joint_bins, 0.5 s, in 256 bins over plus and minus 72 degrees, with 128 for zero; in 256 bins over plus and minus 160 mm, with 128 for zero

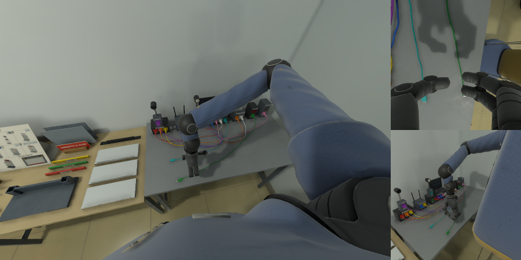R joints 84 27 -113 131 -72 -22 11, 462 -67 862, 0 2 -100, -100 0 0, 22, tips 0 -23 159, 15 21 160, -15 22 160. Torso joints 807. Base. Head -12 50. Camera 132 -21 1617, 62 -13 -77, -21 -98 0

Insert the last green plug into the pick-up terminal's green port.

127 111 120 122 135 125 120 37 128 128 128 128 128 128 128 128 128 129 128 128 128 128 128
